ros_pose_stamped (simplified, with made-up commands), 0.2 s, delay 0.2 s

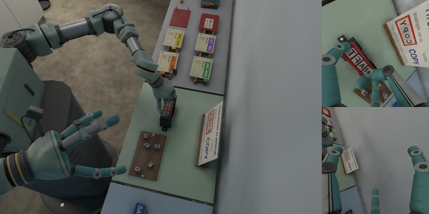R 428 -220 529, 88 43 -20, 47 -82 32, 142, tips 0 -82 147, 71 41 147, -71 41 147. L 614 97 126, 48 -14 -87, 83 -25 49, 90, tips 0 -28 101, 58 -32 148, -56 -32 147. Camera 527 -412 959, 3 51 -86, 100 -6 0
right_pose: {position: {x: 0.4278, y: -0.2203, z: 0.5286}, orientation: {x: -0.716, y: -0.295, z: -0.631, w: 0.038}}
right_gripper: {position: 0.1421}
right_thumb: {thumb_x: 0.0000, thumb_y: -0.0818, thumb_z: 0.1467}
right_index: {index_x: 0.0707, index_y: 0.0408, index_z: 0.1467}
right_middle: {middle_x: -0.0707, middle_y: 0.0408, middle_z: 0.1467}
left_pose: {position: {x: 0.6140, y: 0.0973, z: 0.1263}, orientation: {x: 0.774, y: 0.579, z: 0.155, w: 0.204}}
left_gripper: {position: 0.0895}
left_thumb: {thumb_x: 0.0000, thumb_y: -0.0279, thumb_z: 0.1007}
left_index: {index_x: 0.0577, index_y: -0.0321, index_z: 0.1475}
left_middle: {middle_x: -0.0559, middle_y: -0.0319, middle_z: 0.1469}

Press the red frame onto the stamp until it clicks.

right_pose: {position: {x: 0.4302, y: -0.2201, z: 0.5280}, orientation: {x: -0.717, y: -0.296, z: -0.631, w: 0.037}}
left_pose: {position: {x: 0.6147, y: 0.0992, z: 0.1230}, orientation: {x: 0.774, y: 0.579, z: 0.153, w: 0.206}}
left_gripper: {position: 0.0899}
left_thumb: {thumb_x: 0.0000, thumb_y: -0.0278, thumb_z: 0.1005}
left_index: {index_x: 0.0573, index_y: -0.0324, index_z: 0.1481}
left_middle: {middle_x: -0.0563, middle_y: -0.0321, middle_z: 0.1474}
